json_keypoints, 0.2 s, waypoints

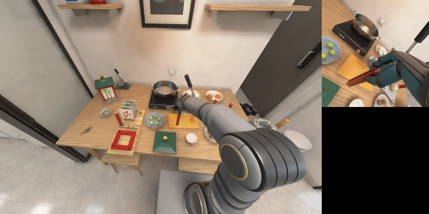R 484 93 275, 1 0 -100, 99 -11 1, 13, tips 13 26 104, 20 51 106, 5 52 106. Base. Head 6 46. Camera 20 168 788, 69 7 -72, 10 -100 0
{"arm": {"points": [482.7, 92.8, 394.9, 467.6, 94.5, 274.8, 500.3, 90.8, 275.1], "thumb": [12.7, 26.0, 104.4], "index": [20.4, 51.3, 105.6], "middle": [5.3, 51.7, 105.5]}, "base": [0.0, 0.0, 0.000], "head": [0.100, 0.800]}

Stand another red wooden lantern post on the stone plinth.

{"arm": {"points": [482.9, 93.0, 394.9, 473.8, 94.0, 274.8, 494.1, 91.7, 275.0], "thumb": [13.8, 39.7, 100.3], "index": [19.2, 44.4, 103.5], "middle": [4.9, 45.0, 102.9]}, "base": [9.6, -57.6, 0.001]}
